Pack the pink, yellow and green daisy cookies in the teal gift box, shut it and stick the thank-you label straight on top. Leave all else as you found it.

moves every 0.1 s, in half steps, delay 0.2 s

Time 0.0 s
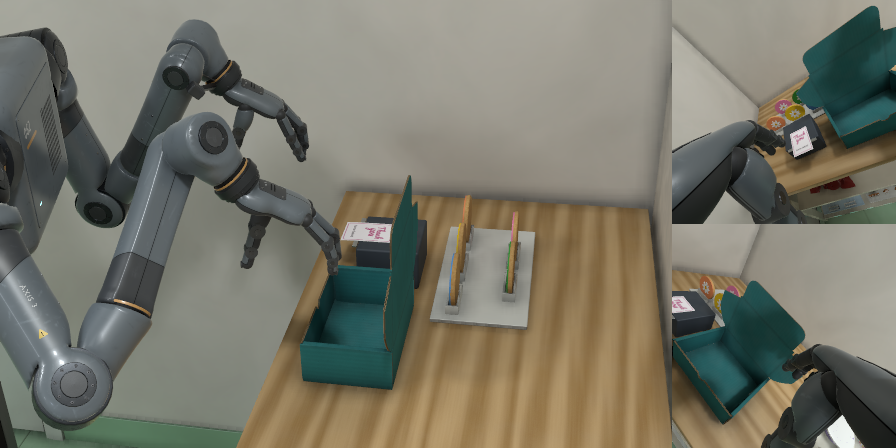C530 R474687556500600500600500506096t517487622i529606624m506607625r482607621e409694494 L460689643500600500400500495096t517513622i529394623m506393625r482393621e385712654

hold
R500494500 L500494500
R500480500e502482500 L500480500e502482500
R500464500e500464500 L500464500e500464500
R500456500e498456500 L500456500e498456500
R498462500e496458499 L498462500e494458501
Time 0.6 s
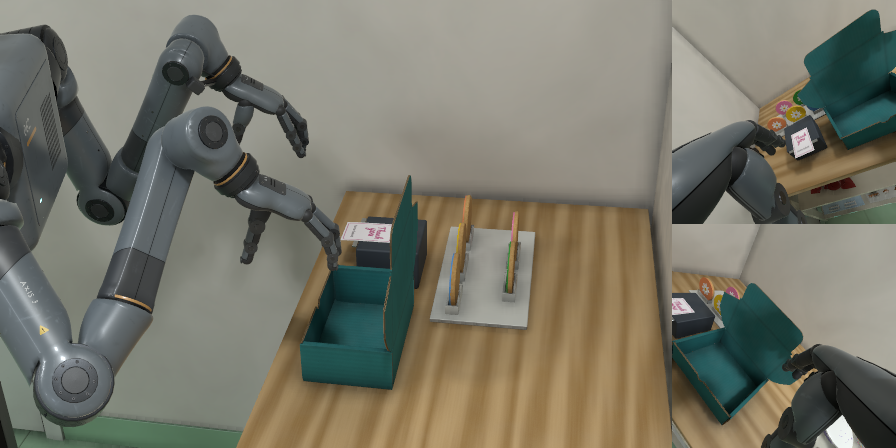C530 R474682556500600500600500506096t517487622i529606624m506607625r482607621e410690494 L461684643500600500400500495096t517513622i529394623m506393625r482393621e386708654

R500474500e496470497 L498476500e492470501
L500492500
R500500500
hold
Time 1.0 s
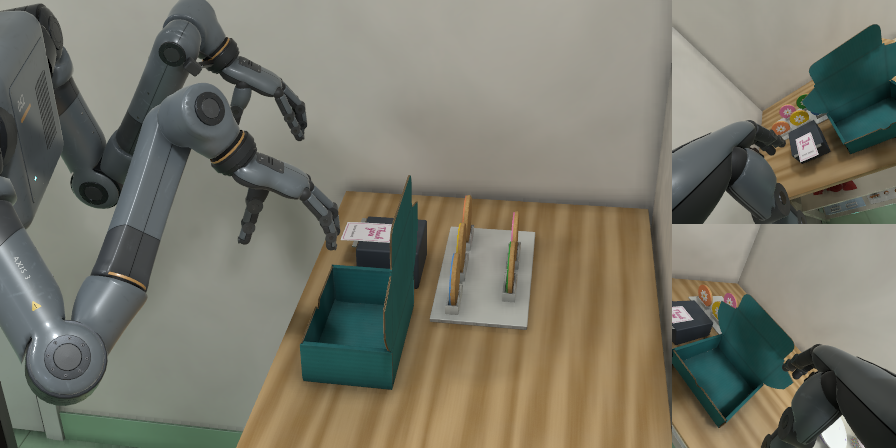C530 R474676556500600500600500506096t517487622i529606624m506607625r482607621e409684494 L460679643500600500400500495096t517513622i529394623m506393625r482393621e385702654

hold
hold
B502500497
B509500484
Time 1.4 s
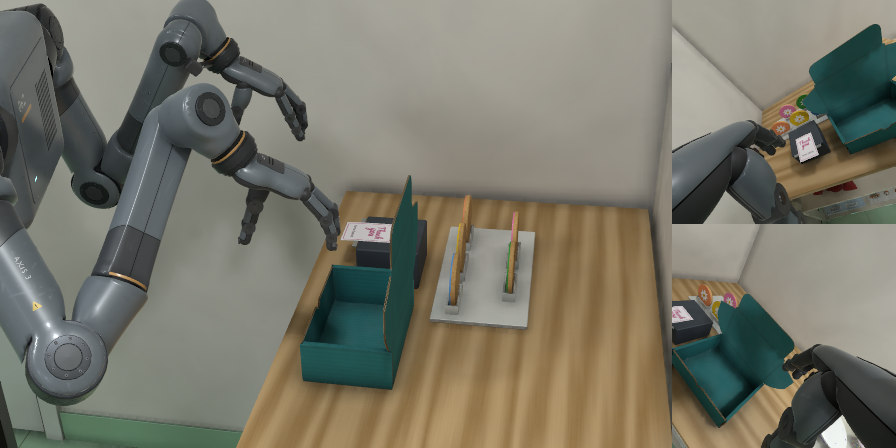C530 R474677556500600500600500506096t517487622i529606624m506607625r482607621e409684494 L461679643500600500400500495096t517513622i529394623m506393625r482393621e385702654

B520499466
R507502497 L507502497 B530499448
R509504493 B534498443
B532498446
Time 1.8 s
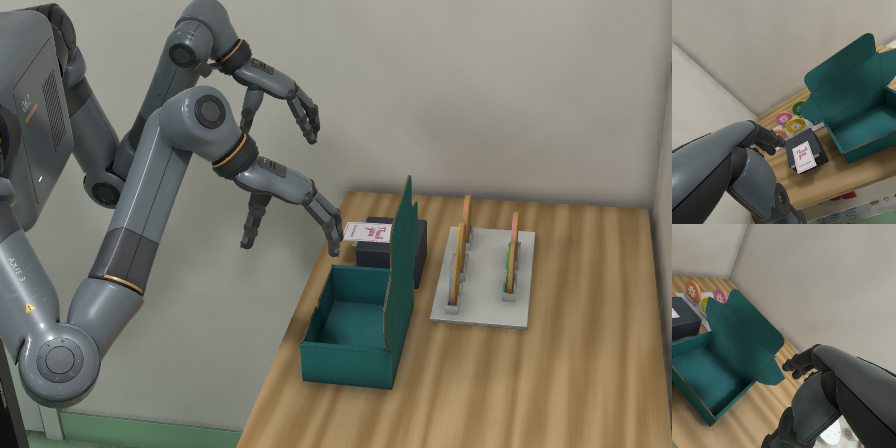C530 R478676546500600500600500497096t517487622i529606624m506607625r482607621e409684489 L472678634501600500400501504096t517513622i529394623m506393625r482393621e398702651

L498498498 B526499457
R492496502 B515500478
R492496506 L492496506
L492498508
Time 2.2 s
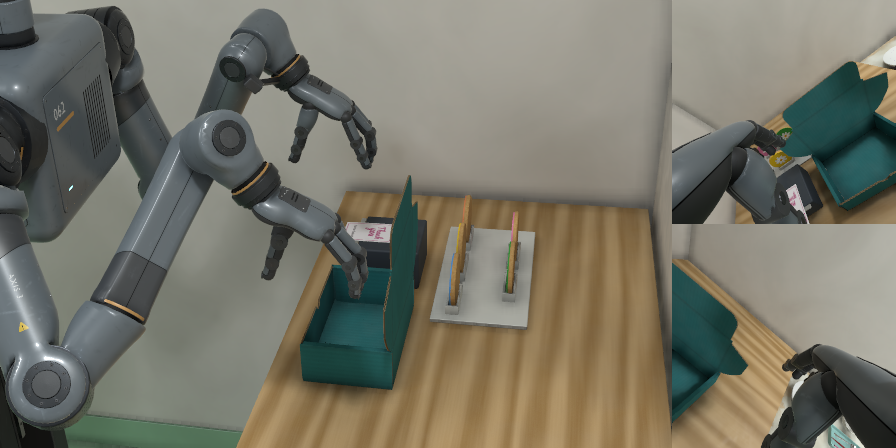C530 R484677528500600501599500484096t517487622i529606623m506607625r482607621e406684482 L490679616500600500401500517096t517513622i529394623m506393625r482393621e418702644

hold
hold
hold
hold
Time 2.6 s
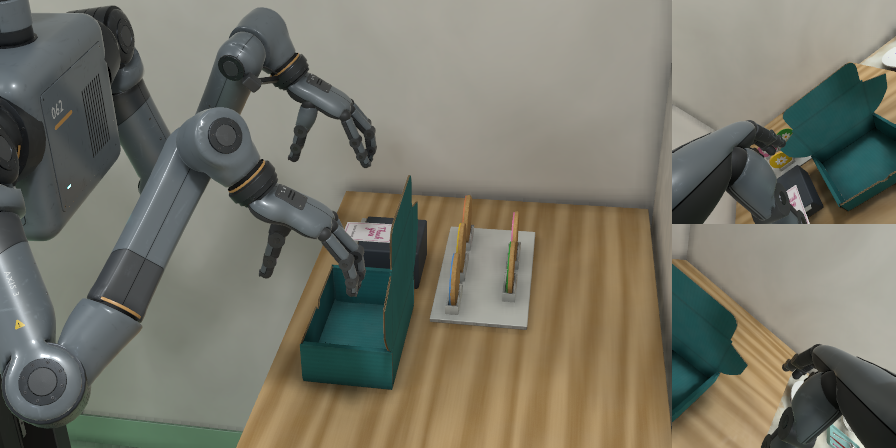C530 R483676530500600500599500485096t517487622i529606623m506607625r482607621e407684483 L488678618500600500401500517096t517513622i529394623m506393625r482393621e417702644

hold
L498498502
hold
hold
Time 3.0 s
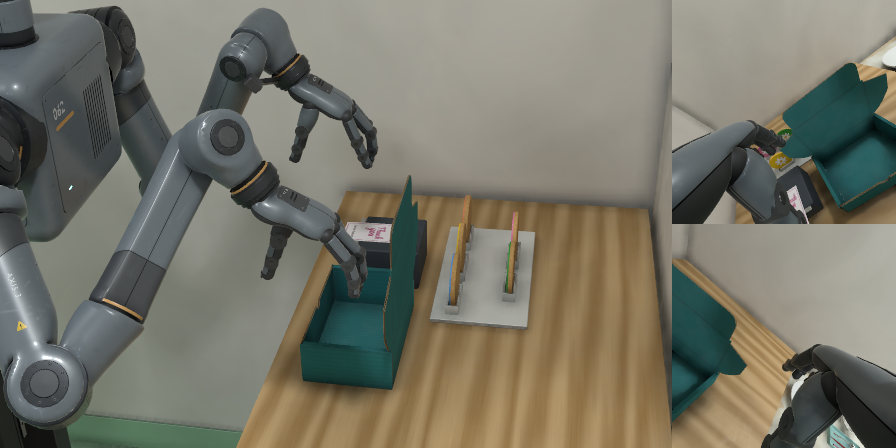C530 R483677529500600500599500485096t517487622i529606623m506607625r482607621e407684483 L489679618500600500401500517096t517513622i529394623m506393625r482393621e417702644

hold
Lr501508501
Lr503537497
Lr505562472
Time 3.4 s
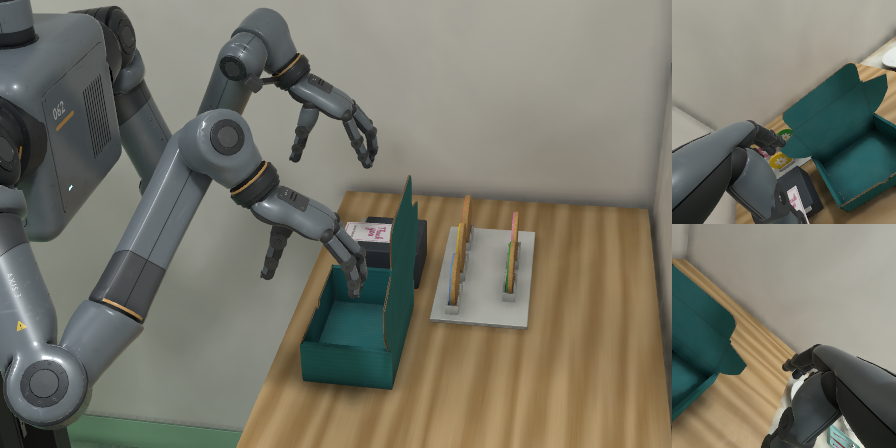C530 R484677529500600500599500485096t517487622i529606623m506607625r482607621e407684483 L489679618500600500401500517096t517513622i529394623m506393625r482393621e417702644

Lr504555453
Lr501528452
hold
Lr500500490
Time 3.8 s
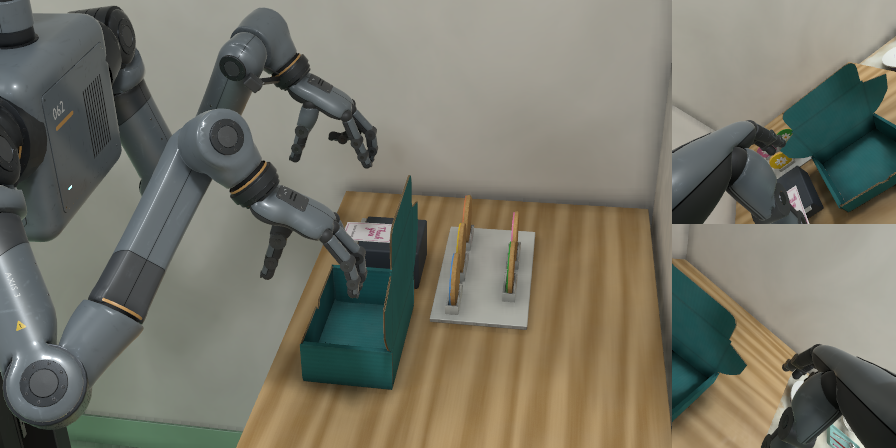C530 R483677529500600500599500485096t517487622i529606623m506607625r482607621e407684483 L489679618500600500401500517096t517513622i529394623m506393625r487460578e418702644

Lr500499496
hold
Rr501492501 Lr500500499
Rr503463497
Rr505438472
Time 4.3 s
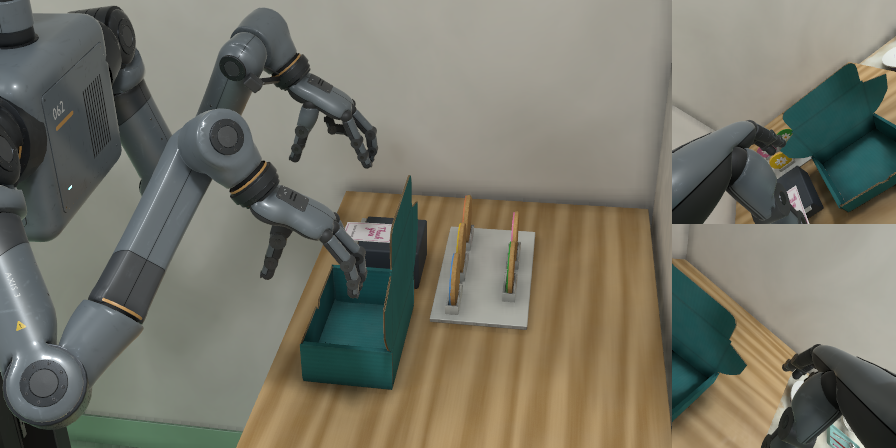C530 R483677529500600500599500485096t517487622i529606623m506607625r482607621e407684483 L489679618500600500401500517096t517513622i529394623m506393625r487459567e418702644

Rr504446451
Rr502472455
hold
Rr500498492
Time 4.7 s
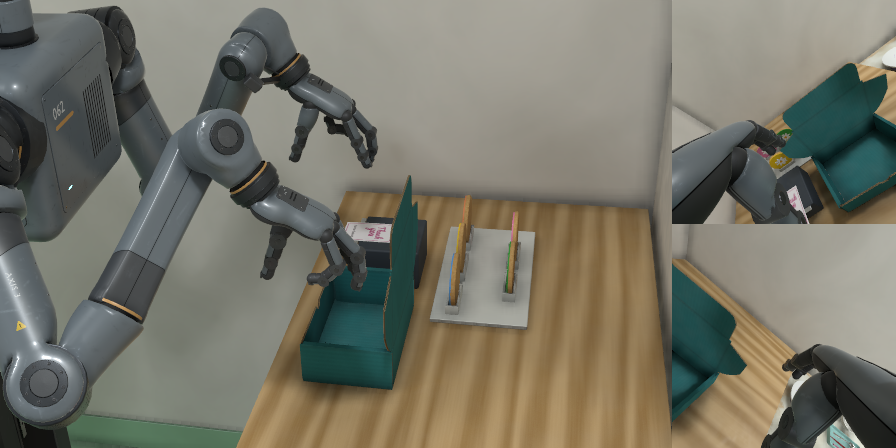C530 R483677529500600500599500485096t517487622i529606623m506607625r487541585e407684483 L489679618500600500401500517096t517513622i529394623m506393625r487460567e418702644

Rr500500495
Rr500501496 L506502502t500495502i499505501m500506500e502498510
L518508505t500489502i499511501m500511500e505496520
L539518510502500500500t500489502i499511501m500512500
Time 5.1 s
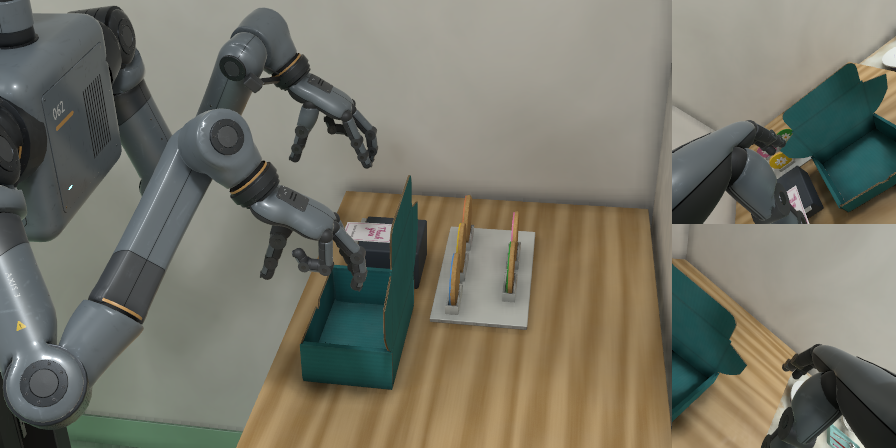C530 R483677529500600500599500485096t517487622i529606623m506607625r487539570e407684483 L489679618500600500401500517096t517513622i529394623m506393625r487460567e418702644

Rr500500499 L563528513504502500500t500490500i499512500m500512500e517490525
L581532518506502498500t500490500i499512500m500512500e525486527
L591534522506500498500t500490500i499511500m500512500e531486521
L595532522506500498500t500488500i499511500m500512500
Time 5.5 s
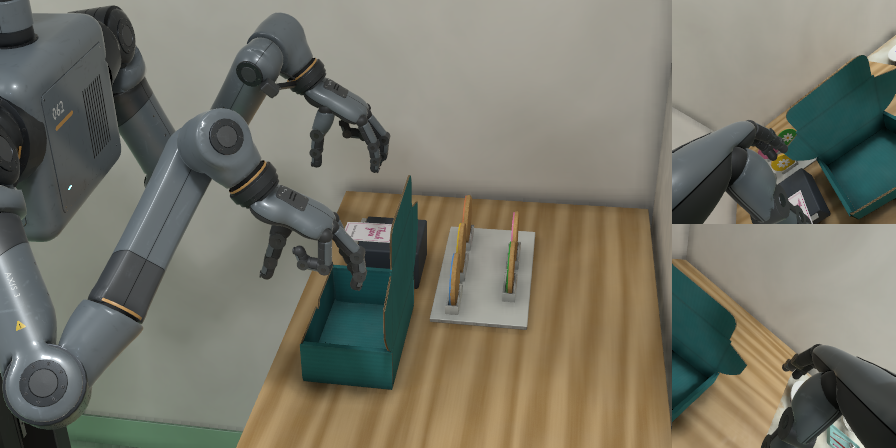C530 R483677529500600500599500485096t517487622i529606623m506607625r487540567e407684483 L499683620500600502402499517074t517500624i528409625m506408625r487460567e422700650

L597528522506502498500t500489500i499511500m500512500
L599524524506502496500t500491500i500505500m500505500
L601520523506500496500t500492500i500505500m500505500
L599520522t500496499i500504499m500504499r500500499
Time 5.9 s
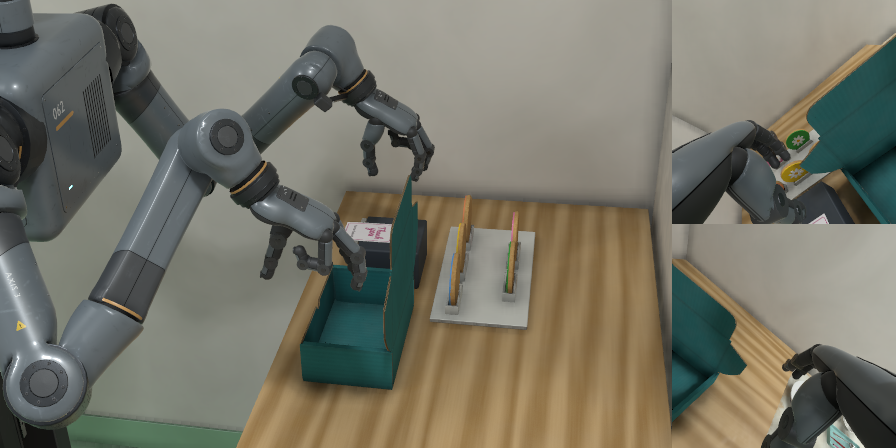C530 R483677529500600500599500485096t517487622i529606623m506607625r487540567e407684483 L517689624500600506402499518049t517488624i526422625m506422625r487460567e429696652

L599522522506502498500t500501500i500503500m500502500r500500499
L597530522506502496500t499500500r500499500
L593538522506502496500t500490498i500505499m500504499r500500499
L589548520506502496500t500498500i500499500m500501500r500500501
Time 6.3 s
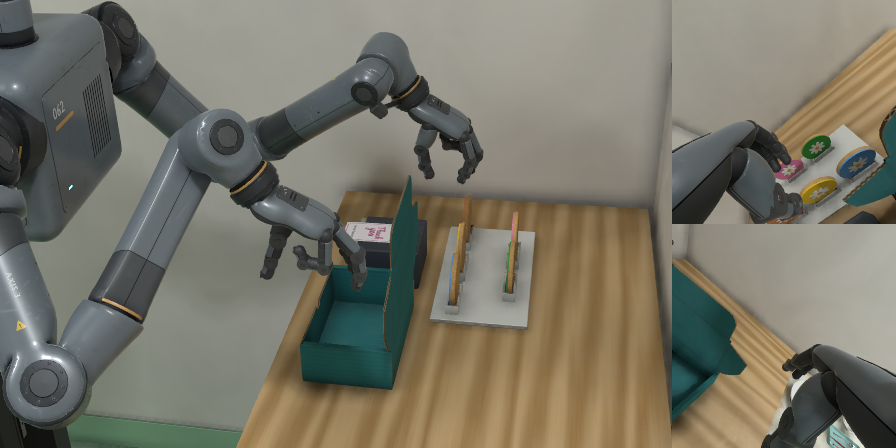C530 R483677529500600500599500485096t517487622i529606623m506607625r487540567e407684483 L539694629501599510402499519038t517481623i526427624m506427624r487460566e440690652

L587556520506502496500t500499500i500499500
L579560518506500498500t500503501m500498501
L569562517506500498500i500499500
L547552512504502496500
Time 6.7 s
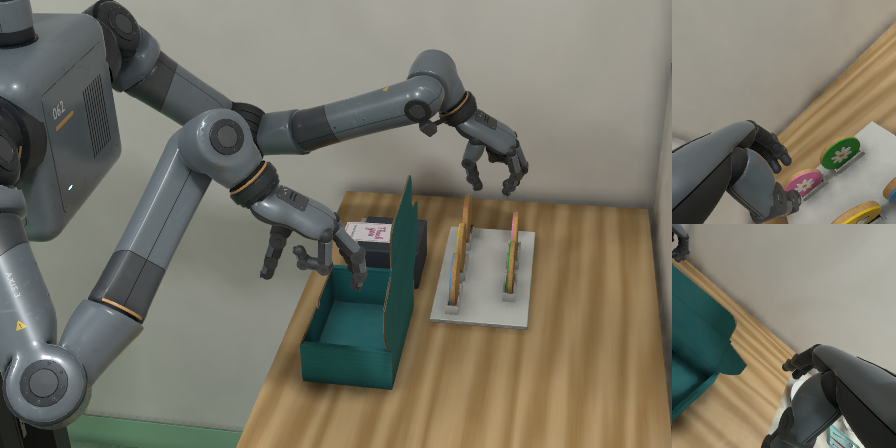C530 R483677529500600500599500485096t517487622i529606623m506607625r487540567e407684483 L561706635502599515402499520034t517478623i526428625m506428624r487460567e453680649

L522534507
L506518502
hold
hold
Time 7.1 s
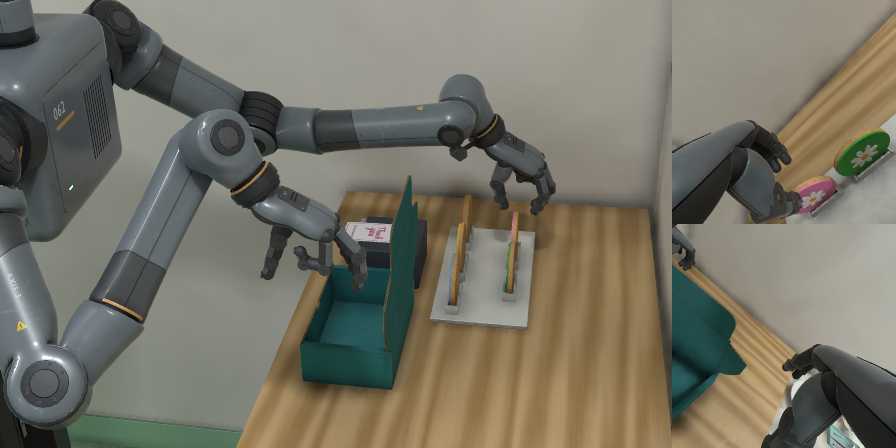C530 R484677529500600500599500485096t517487622i529606623m506607625r487540567e407684483 L569715637503599517402500520036t517479624i526427625m506427625r487460567e456676647

hold
L496514502t500496500i500502500m500503500
L492528504500502500500t500494500i500504500m500505500
L494536506i500504500m500505500
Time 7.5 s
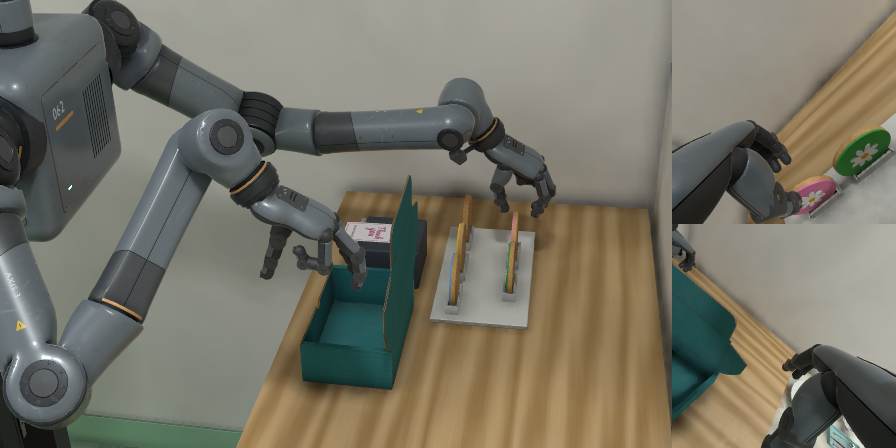C530 R483677529500600500599500485096t517487622i529606623m506607625r487540567e407684483 L569716637504599517402500520036t517479624i526427625m506427625r487460567e456677647

L496536508t500495500i500504500m500505500
L498530506t500496500i500504500m500505500
L500520504t500496500i500504500m500506500
Lt500496500i500504500m500506500
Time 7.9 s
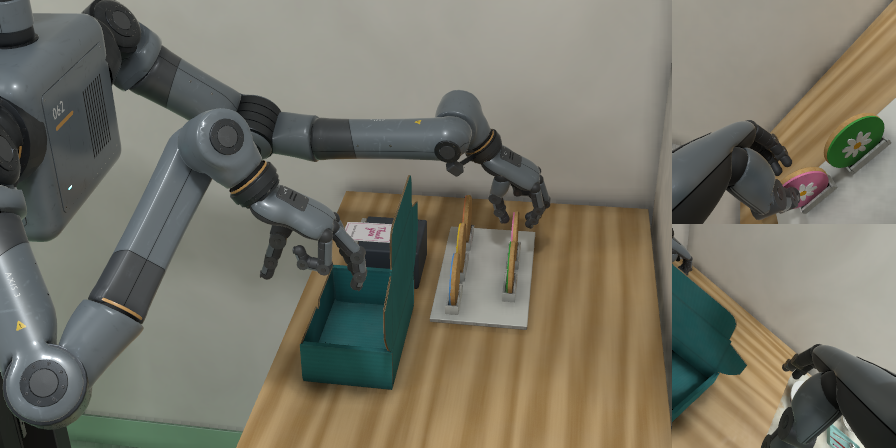C530 R483677529500600500599500485096t517487622i529606623m506607625r487540567e407684483 L568724639504599517402500521023t517473624i525432625m506433625r487460567e454678647

L500502500t500495500i500505500m500506500
Lt500495500i500505500m500506500
Lt500495500i500505500m500506500
Lt500500499i500505500m500501500
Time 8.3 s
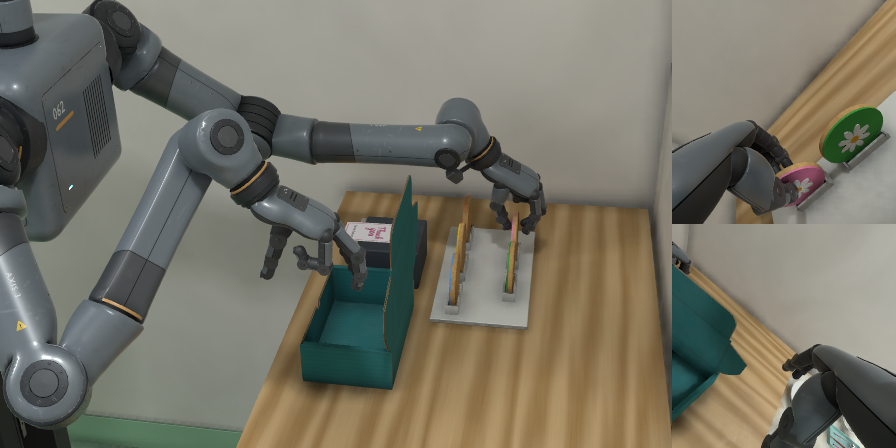C530 R483677529500600500599500485096t517487622i529606623m506607625r487540567e407684483 L568725639504599517402500521014t517468624i525436625m506440625r487460567e454678647

Lt500500499i500505500m500500499
Li500505500
Lt500497500i500501500m500503499
Lt501492499i500501499m500505499r500500498
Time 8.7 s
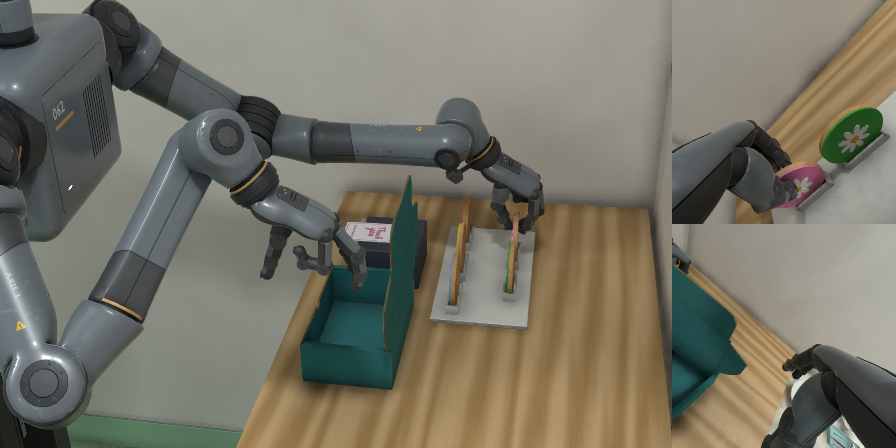C530 R483677529500600500599500485096t517487622i529606623m506607625r487540567e407684483 L568725639504599517402500521009t517468624i524442625m506442625r487460567e454678647

Lt501488497i500502498m500506498r500500497
Lt501488496i500504498
L498500502i500506498m500507497r500500497
Lr500500497
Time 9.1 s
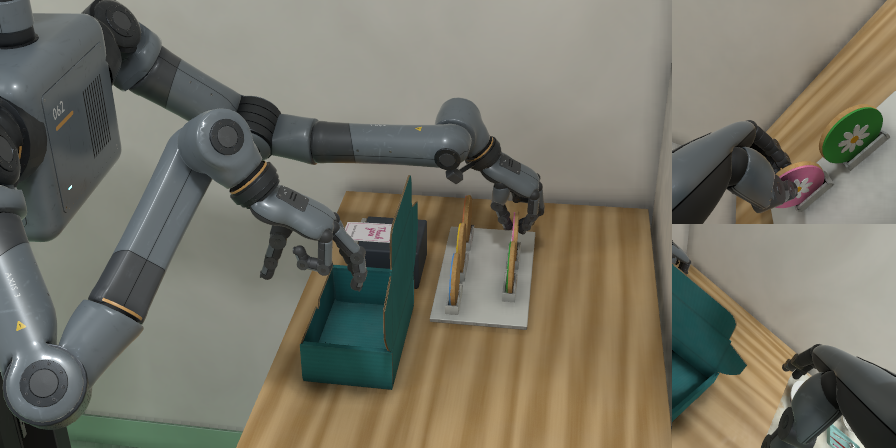C530 R483677529500600500599500485096t517487622i529606623m506607625r487540567e407684483 L568725639504599517402500521006t517466624i524442624m506443625r487460565e454678647

Lr500500497
Lt501489497r500500497
hold
L500494500r500500497
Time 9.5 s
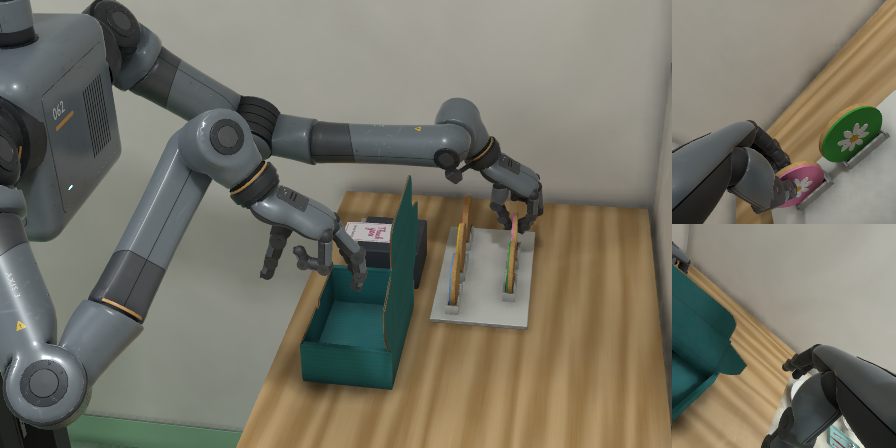C530 R483677529500600500599500485096t517487622i529606623m506607625r487540567e407684483 L568725639504599517402500521006t517466623i524443624m506444625r487460561e454679647

L500486500
L498470500500498502500
L496448500498496502500r500499499
L484426501492488506500
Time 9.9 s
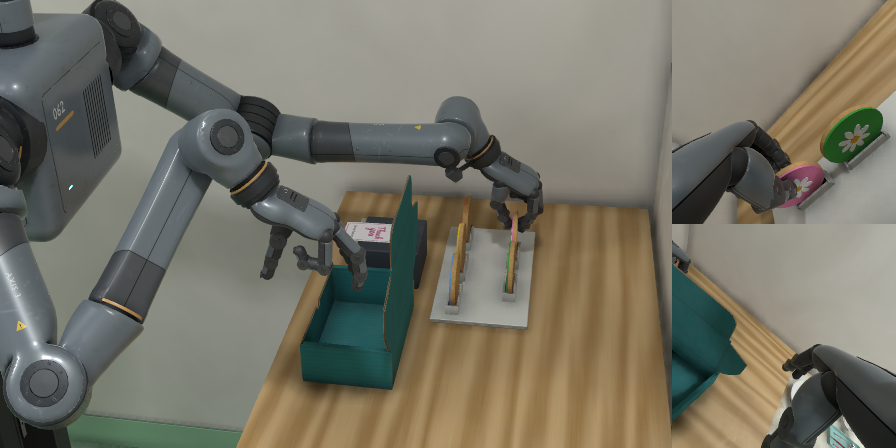C530 R484677529500600500599500485096t517487622i529606623m506607625r487540567e407684483 L568723639504599517402500521006t517466624i524443624m506444625r487460558e454678647

L460414502486478511500
L442410503485472515500i500505499r500499499
L432414503485470515500
L426418503483468515500
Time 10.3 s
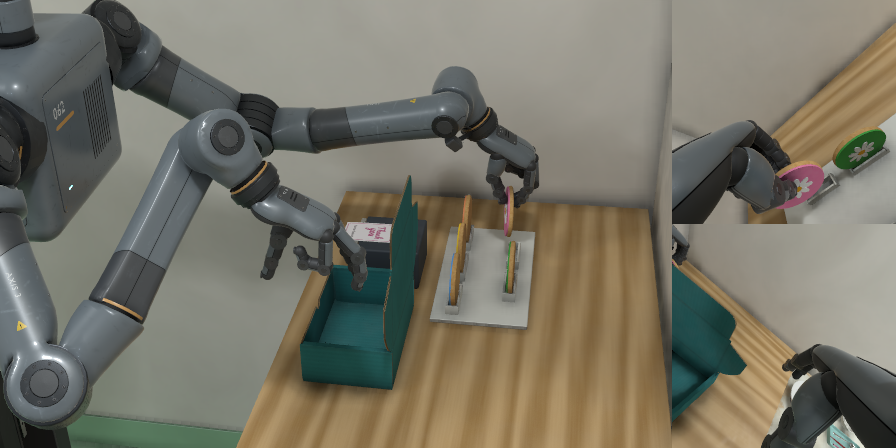C530 R484677529500600500599500485096t517487622i529606624m506607625r487540567e407684483 L564710639498599511401497512006t517466623i524443624m506444625r487459558e454678649

L422420502483468517500
L420424498485470517500
L416432492483470517500
L417448484485472517500
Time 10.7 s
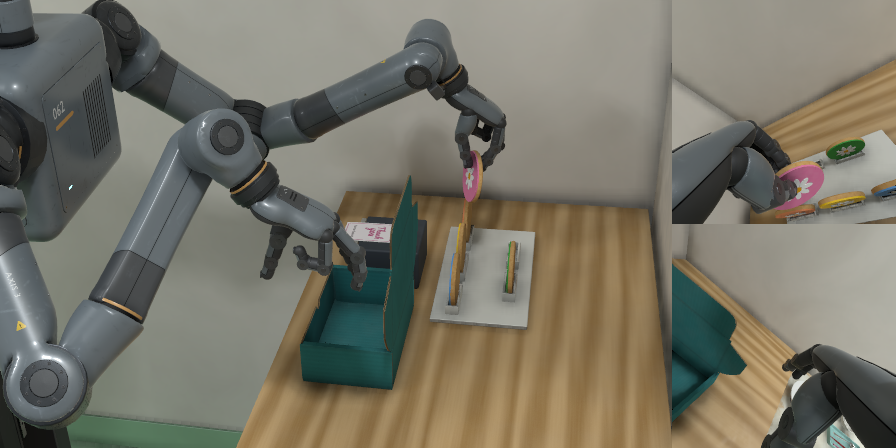C530 R483677529500600500599500485096t517487622i529606623m506607625r487540567e407684483 L548692639487599497401487490006t517466624i524443625m506444625r487458557e451681650

L429466479487478513500e489512488
L441478477488480511500e483498559
L439490471488480511500e475480619
L426510457487476515500e465476620
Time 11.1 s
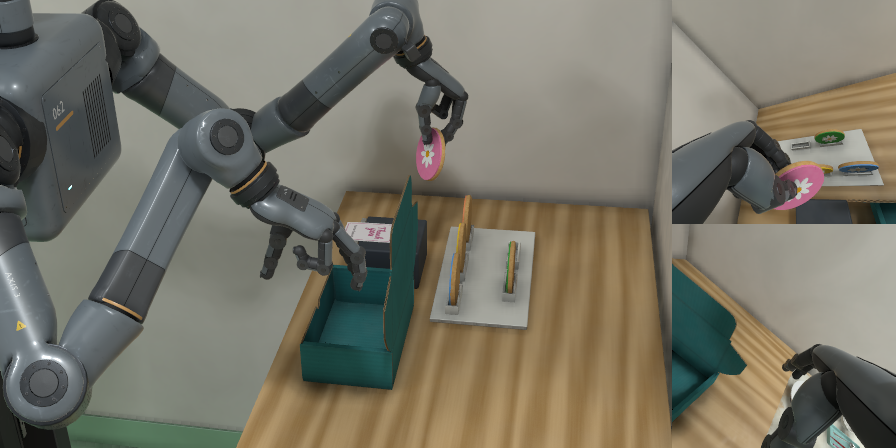C530 R483677529500600500599500485096t517487622i529606623m506607625r487540567e407684483 L531680636480596483407476473006t517466624i524443625m506444625r487458557e448684647

L417528442483474517500e464486584
L421538430481472517500e464502546
L430546423483470517500e471512519
L442552419483470517500e478508511
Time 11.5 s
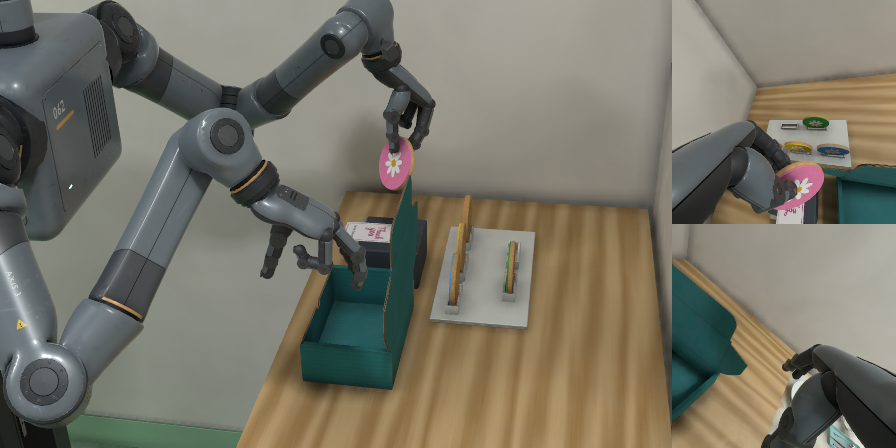C530 R483677530500600500599500485096t517487622i529606623m506607625r487540567e407684483 L513682625476592468417463459006t517466624i524443625m506444625r487458557e440682671

L452556416481470517500e487500513
L462556414481470515500e498494510
L470558411483470515500e508490506
L478558409483470515500e514494493
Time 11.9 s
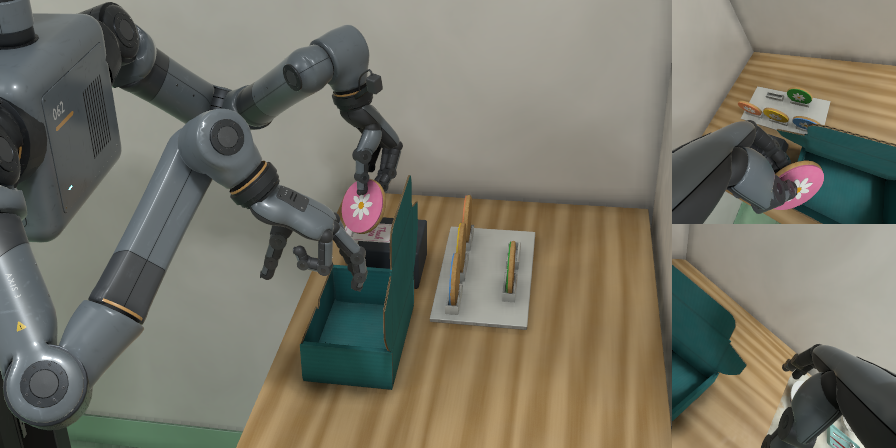C530 R483677529500600500599500485096t517487622i529606623m506607625r487540567e407684483 L502692609475585453430450448006t517466624i524443625m506444625r487458557e437682672

L484560411483470515500e507514472
L486560415483472515500e498532454
L489554426485474513500
L492538454490484506500
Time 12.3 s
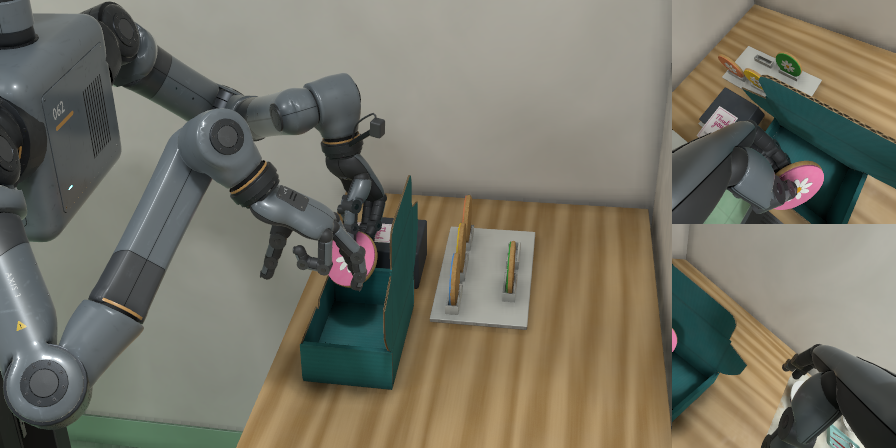C530 R483677529500600500599500485096t517487622i529606623m506607625r487540567e407684483 L497704589478575438449437442006t517466624i524443625m506444625r487458557e438683670

L495522478496492502500
L498510494
hold
hold
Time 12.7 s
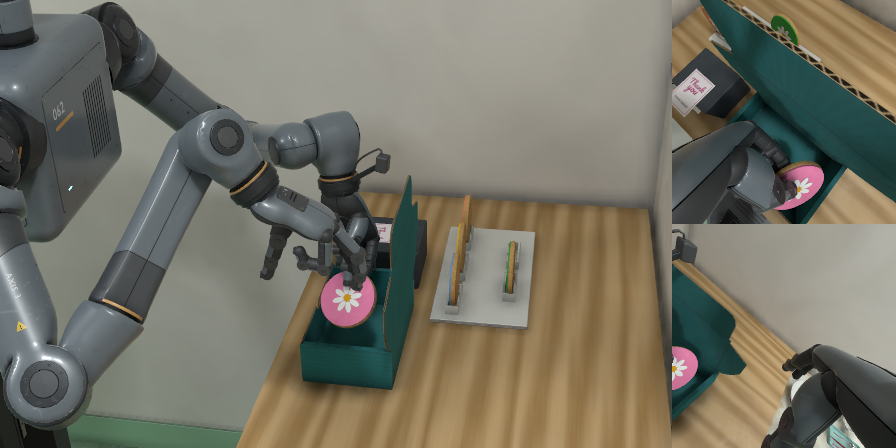C530 R483677529500600500599500485096t517487622i529606623m506607625r487540567e407684483 L496713577483569430461430441006t517466624i524443625m506444625r487458557e437688663

hold
L500510500
L500524502
L500538502
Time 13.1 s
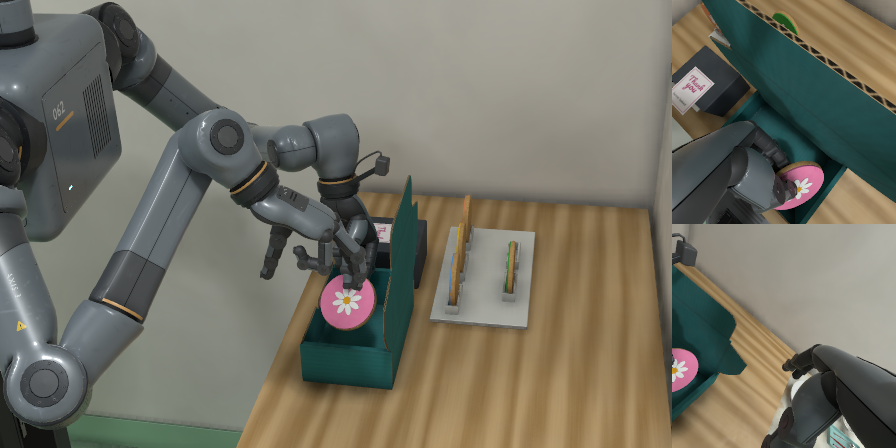C530 R483677529500600500599500485096t517487622i529606623m506607625r487540567e407684483 L496713578483569430461430441006t517466624i524443625m506444625r487458557e437688663

L502546504
L500548504
L500548502
L500542502
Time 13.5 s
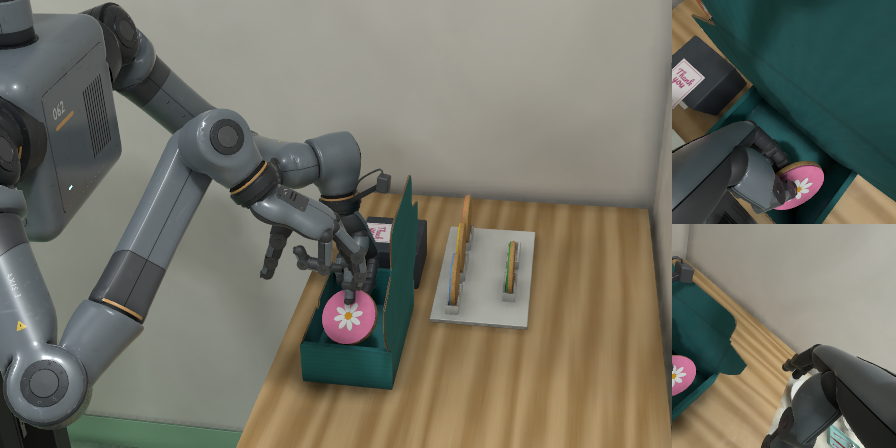C530 R483677529500600500599500485096t517487622i529606623m506607625r487540567e407684483 L496722578482569430461430441006t517466624i524443625m506444625r487458557e434689664

L500534502
L500524502
L500514502
hold
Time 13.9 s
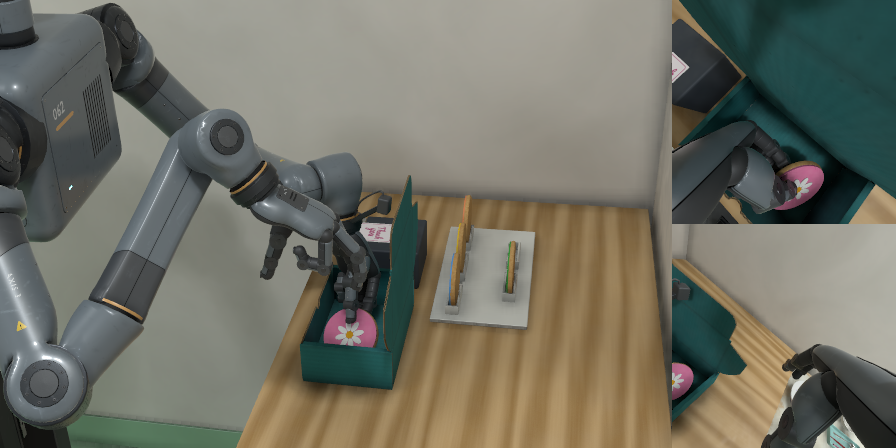C530 R483677529500600500599500485096t517487622i529606623m506607625r487540567e407684483 L496731579482569430461430441006t517466624i524443625m506444625r487458557e432691664

hold
hold
L502504502504502498500t500495499i500503499m500503499
L506510504510502494500t501500500i500501500m500501500
L508512506514502491500t500501500i500499500m500499500
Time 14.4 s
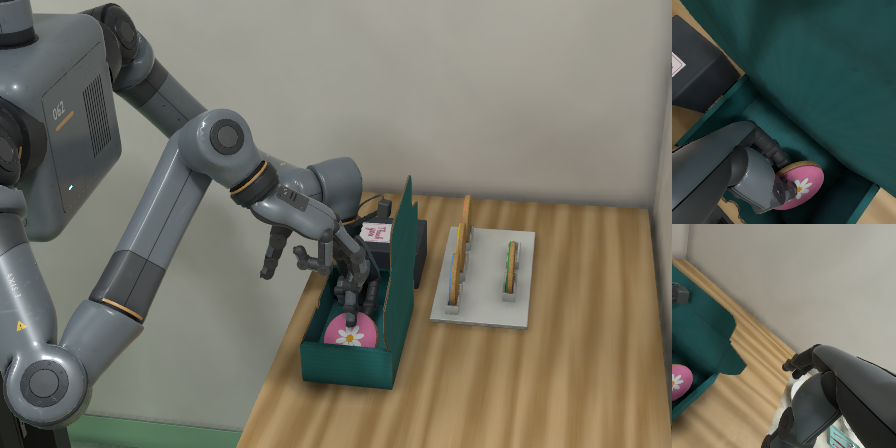C530 R483677529500600500599500485096t517487622i529606623m506607625r487540567e407684483 L496732579483569430461430441006t517466624i524443625m506444625r487458557e431691664

L508512506514502491500t500501500i500498500m500498500
L510512510514502491500t500502500i500498500m500497500
L513514511514502491500t500502500i500497500m500497500
L513514513514502491500t500508499i501490499m500491499r500501504e512490503
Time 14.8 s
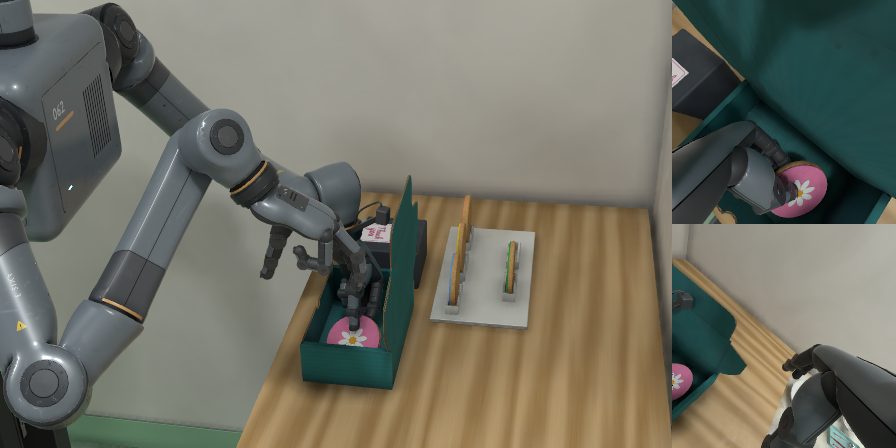C530 R483677529500600500599500485096t517487622i529606624m506607625r487540567e407684483 L498734580485575436456437436010t517468624i525441625m506443625r487458557e433690663

L513512513514502491500t500513499i501485498m500486499r500502506
L513510515514502491500t500510500i501487499r500501507
L511506514512502493500t500504500i501495500r500501506
L506488508508502496500r500500504
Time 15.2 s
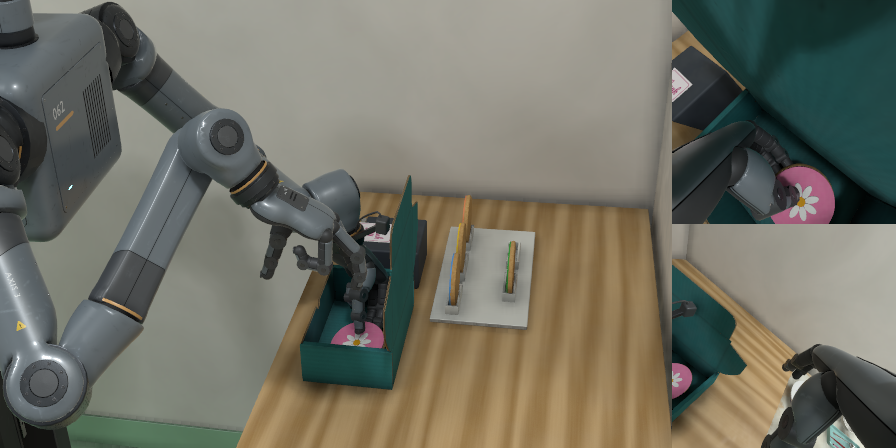C530 R483677529500600500599500485096t517487622i529606623m506607625r487540567e407684483 L501738584490583446451448430031t517478623i526429624m506431624r487460561e436688663

L502466506504502498500
L498444510504510496500
L495430520506520494500
L490430541510528492500
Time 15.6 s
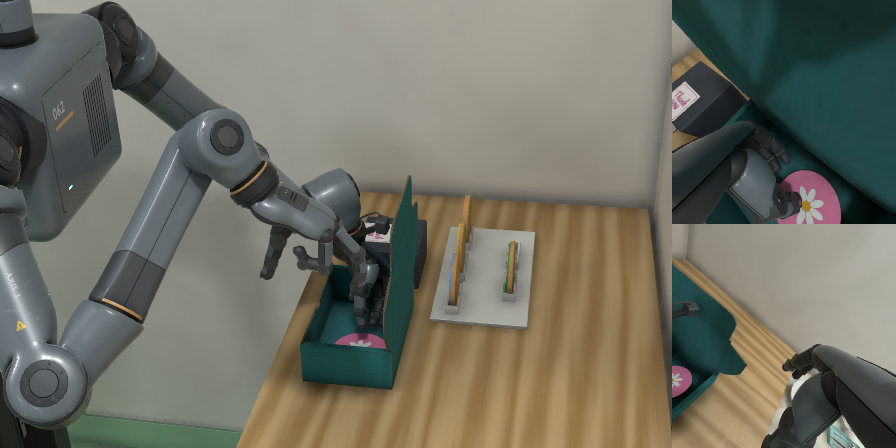C530 R483677529500600500599500485096t517487622i529606623m506607625r487540567e407684483 L502734586492586450448454428036t517479623i526427624m506427624r487460566e437687665

L487438559512532489500e495460564
L485442569512532489500
L487446573510532490500
L491450574512534489500
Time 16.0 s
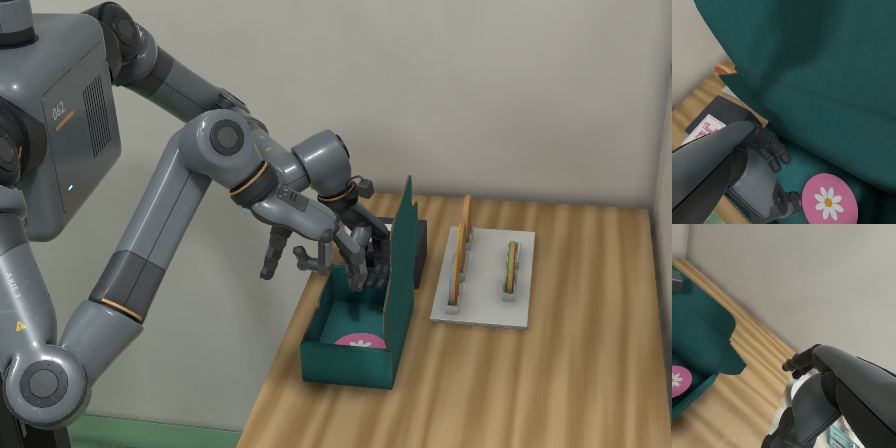C530 R483677529500600500599500485096t517487622i529606623m506607625r487540567e407684483 L500719596489590459430463438036t517479623i526427624m506427624r487460566e436679677

L497452576512534491500
L509458576512532491500
L521464575512532489500e471434557
L537472572512534489500
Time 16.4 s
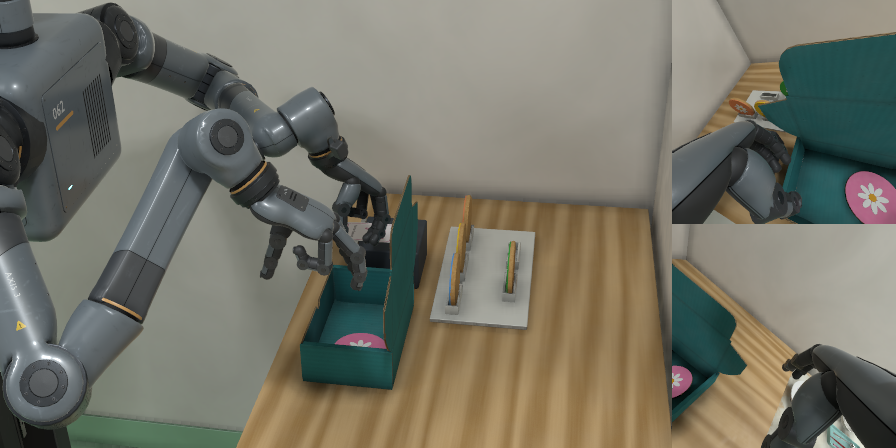C530 R483677529500600500599500485096t517487622i529606623m506607625r487540567e407684483 L499708613487594470415474455036t517479623i526427624m506427624r487460566e429667692

L553482568512534489500
L569494555512532489500
L578502541512532489500
L585510524510532490500
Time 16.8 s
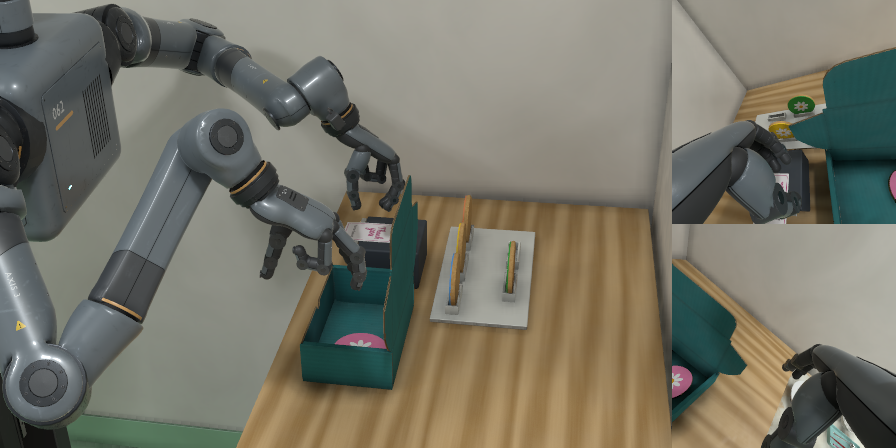C530 R483677529500600500599500485096t517487622i529606623m506607625r487540567e407684483 L508704629488598481404484476036t517479623i526427624m506427624r487460566e427657698

L587518512509532488500
L586524502511532487500
L586528494511532487500
L580532490510530490500
